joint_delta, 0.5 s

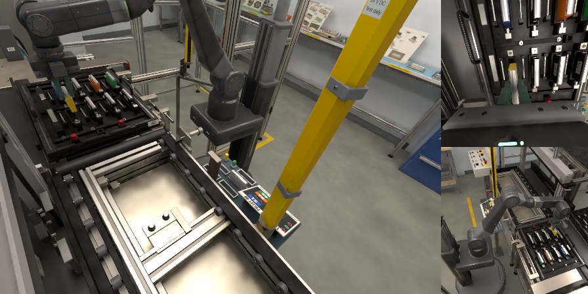R joints -1 42 57 0 81 85, 661 -50 277, -1 1 -100, -99 -11 1, 14. Torso joints 438. Base. Camera 652 712 686, -49 -56 -67, -82 56 13

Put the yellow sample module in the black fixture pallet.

R503514507494475496486 B500500500
